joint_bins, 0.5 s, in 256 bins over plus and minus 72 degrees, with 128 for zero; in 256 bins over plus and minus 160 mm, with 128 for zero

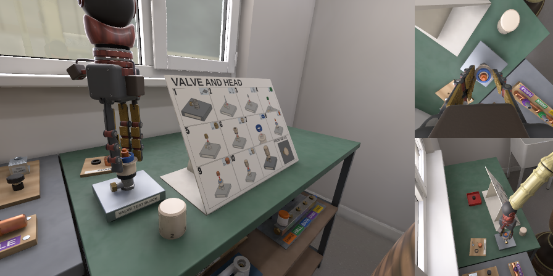R joints 21 22 34 90 0 34 140, 553 -201 880, 0 0 -100, -32 95 0, 45. Torso joints 249. Base. Camera 241 48 1046, 42 -85 -31, -89 -45 4

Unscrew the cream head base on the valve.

128 128 128 128 128 128 32 68 128 128 128 128
